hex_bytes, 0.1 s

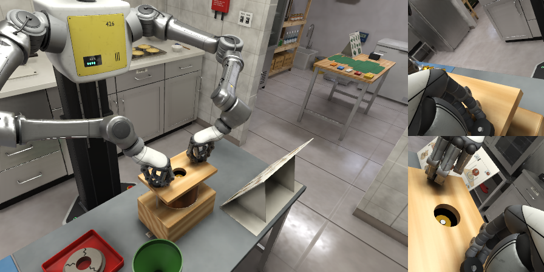R -95 612 623, 0 100 1, 100 0 -1, 23, tips 15 31 134, 26 68 135, 8 71 135, -11 47 60. L 45 613 764, -1 100 -1, 97 1 23, 21, tips 15 -32 134, 26 -71 136, 6 -67 135, -11 -47 60. Base. Camera 865, 6 56 83, 100 -10 0

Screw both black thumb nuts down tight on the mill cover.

8068057FF7FE7F6872ED78008008008008008008008008008008008008008008008027FE874F008008008008008008008027EF808800800800800800800
